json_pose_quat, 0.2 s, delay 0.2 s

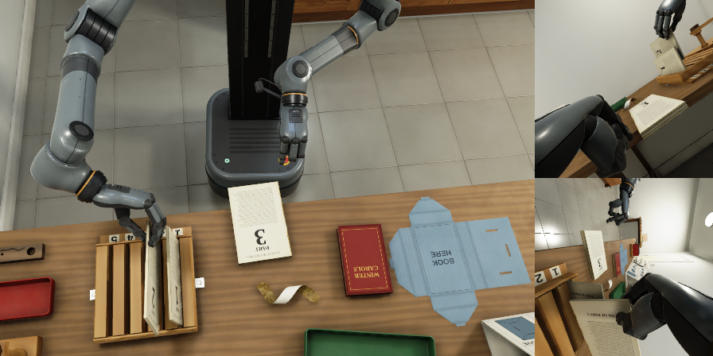R 717 -258 1055, 70 24 -67, -26 96 7, 0, tips 19 43 121, 25 59 124, 6 59 124, -13 57 122. L 475 47 915, 50 -7 -86, -86 -5 -50, 0, tips 24 -43 81, 23 -47 124, 6 -44 75, -13 -40 67. Base. Camera 1006 -71 1975, -41 6 -91, 3 100 5
{"right": {"position": [0.717, -0.258, 1.055], "rotation": [0.395, -0.108, 0.908, 0.083], "gripper": 0.000, "thumb": [0.019, 0.043, 0.121], "index": [0.025, 0.059, 0.124], "middle": [0.006, 0.059, 0.124], "ring": [-0.013, 0.057, 0.122]}, "left": {"position": [0.475, 0.047, 0.915], "rotation": [0.155, -0.692, 0.671, -0.214], "gripper": 0.000, "thumb": [0.024, -0.043, 0.081], "index": [0.023, -0.047, 0.124], "middle": [0.006, -0.044, 0.075], "ring": [-0.013, -0.040, 0.067]}, "base": [0.000, 0.000, 0.000]}

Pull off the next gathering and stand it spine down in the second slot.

{"right": {"position": [0.714, -0.258, 1.036], "rotation": [0.413, -0.109, 0.901, 0.081], "thumb": [0.022, 0.069, 0.106], "index": [0.023, 0.038, 0.114], "middle": [0.006, 0.050, 0.120], "ring": [-0.013, 0.055, 0.121]}, "left": {"position": [0.474, 0.047, 0.915], "thumb": [0.023, -0.044, 0.080]}}
